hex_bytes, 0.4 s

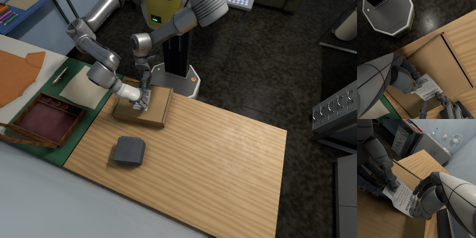R -195 713 423, 2 100 0, 97 -2 -23, 36, tips 14 25 134, 25 77 135, 6 76 135, -11 77 131. L -175 717 503, -16 49 -85, -9 -87 -49, 0, tips 17 -44 134, 25 -56 136, 6 -57 136, -11 -52 131. Base. Camera 812, 1 90 43, 100 -1 0

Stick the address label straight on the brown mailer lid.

80883F8AC800800800A78800800800800800800800800800800800800800800800800800800FFF800800800800800800800800800800800800800800800
